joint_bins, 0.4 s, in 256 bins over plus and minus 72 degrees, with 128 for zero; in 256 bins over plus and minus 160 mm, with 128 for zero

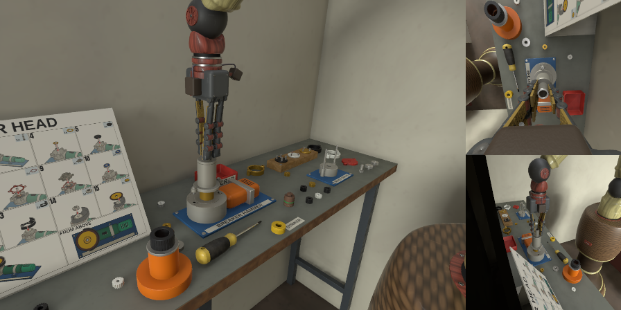R joints 11 12 30 88 0 49 -86, 596 -110 181, 0 0 -100, 96 -26 0, 22. Torso joints 262. Camera 212 401 411, 49 -80 -36, -85 -53 3

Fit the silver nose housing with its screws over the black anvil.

128 129 129 128 128 126 128 19 128
